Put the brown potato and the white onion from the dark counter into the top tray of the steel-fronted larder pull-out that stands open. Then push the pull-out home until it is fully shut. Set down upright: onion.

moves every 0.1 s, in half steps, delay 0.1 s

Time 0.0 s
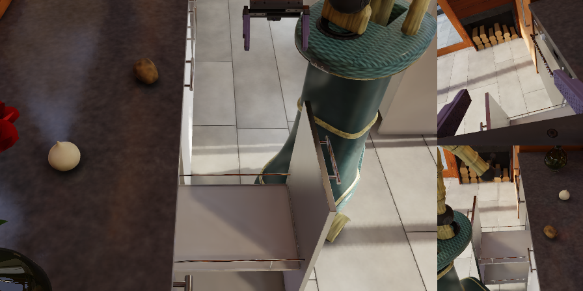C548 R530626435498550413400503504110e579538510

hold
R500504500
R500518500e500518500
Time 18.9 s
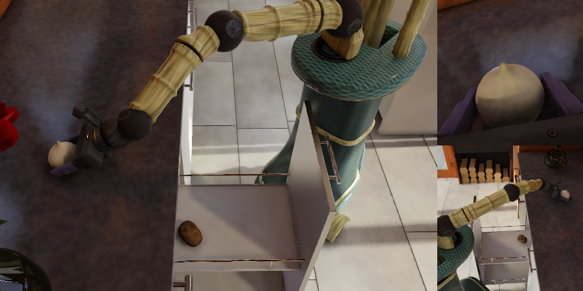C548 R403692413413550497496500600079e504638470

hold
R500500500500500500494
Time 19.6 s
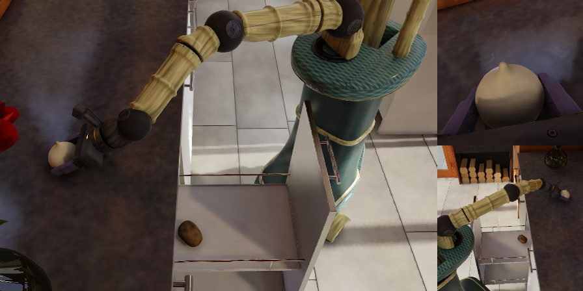C548 R403691413413550496496500600073e504637470

R561436502500492500500
R586452505500492500500
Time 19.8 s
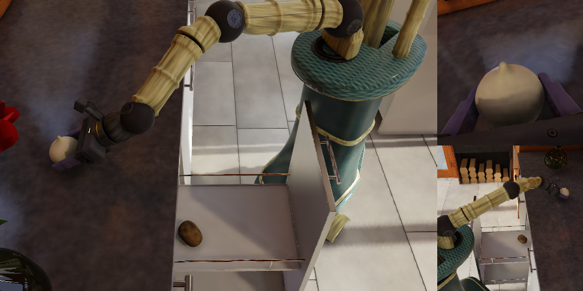C548 R406685413413549495494500600073e505630472

R604478505500490500500
R611494504500490500500
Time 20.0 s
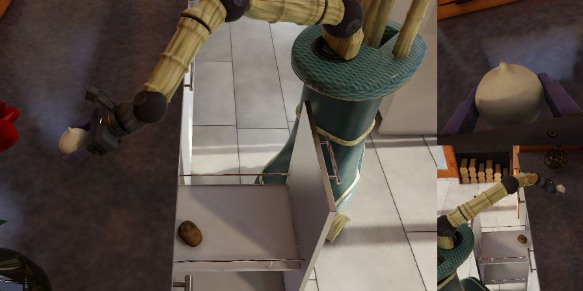C548 R415680413413549492490500600073e507618476

R615496506501492498500e524438525
R615498504501488498500e525446523
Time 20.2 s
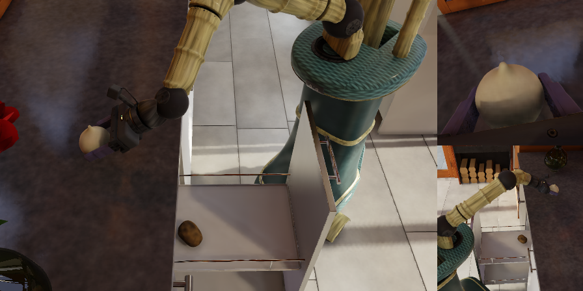C548 R427679413414549488486500599073e510610479

R613500505500486500500
R613500505500484500500
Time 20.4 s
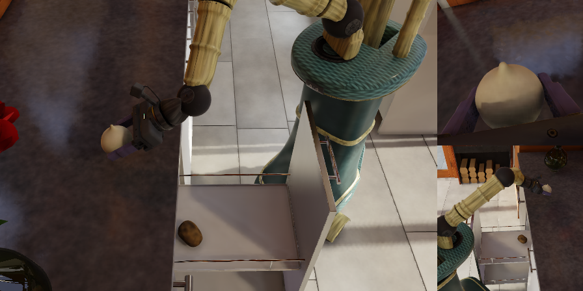C548 R440679414414550485482500598073e512604482

R614500503500482500500
R614500503498482499500
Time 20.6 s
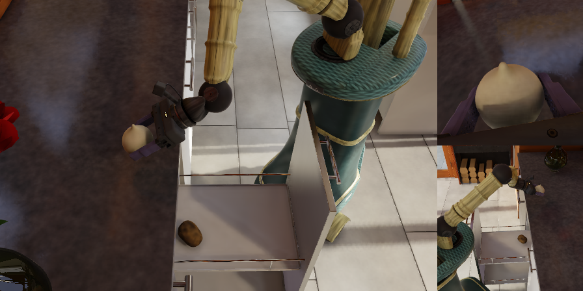C548 R452679414415549480476500597073e515599484

R614502503501482498500
R615508501501482498500
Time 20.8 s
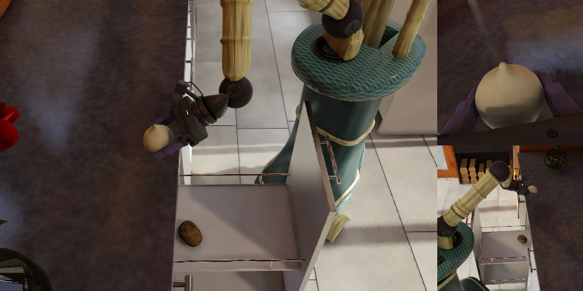C548 R464679414417549473470500595073e518595485

R612518502500480500500
R604538501500480500500
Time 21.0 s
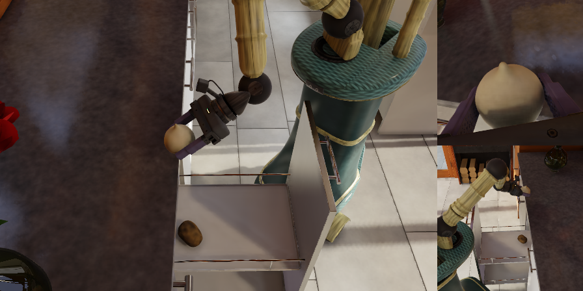C548 R477680415419550468463500593073e521592485

R595558501500480500500
R575580500500486500500
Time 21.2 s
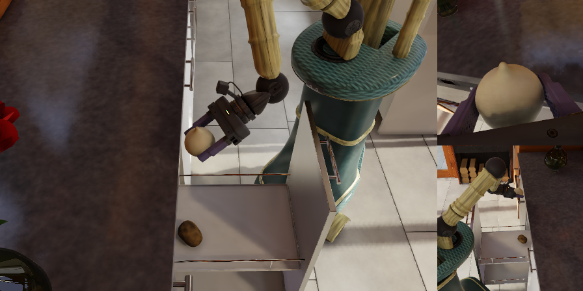C548 R488683415422550462456500590073e521592483

R555594502500492500500
R532606502
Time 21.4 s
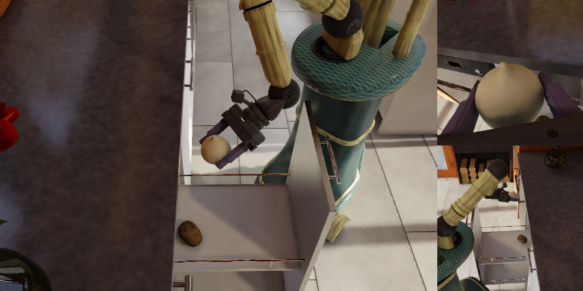C548 R497692415424549458451500587073e518598478

R519610502500498500500
R510612502498496499500
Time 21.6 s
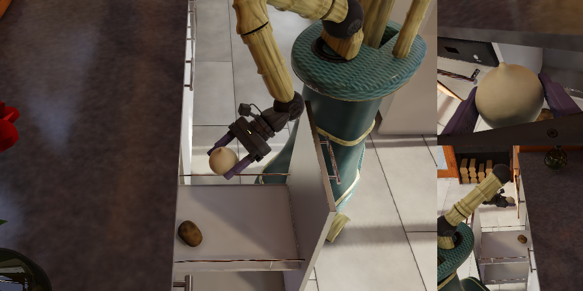C548 R500703415425550457450500586073e514609472

R504610500
R502610501500498500500
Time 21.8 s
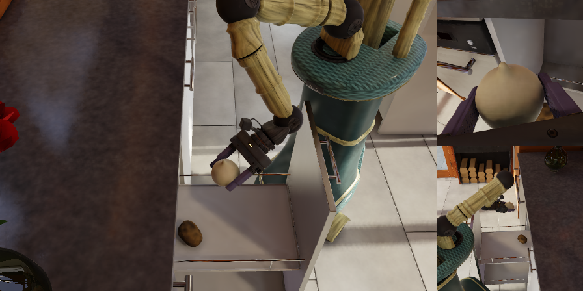C548 R502715415425549455449500586073e511621467

R504612502500498500500
R504612502500496500500
